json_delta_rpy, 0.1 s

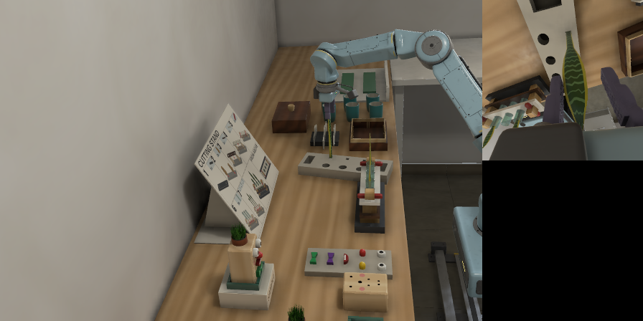R 561 -319 201, 1 0 -100, -22 -97 0, 42. Camera 439 1421 959, 22 -86 -46, -98 -19 -11

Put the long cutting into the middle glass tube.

{}
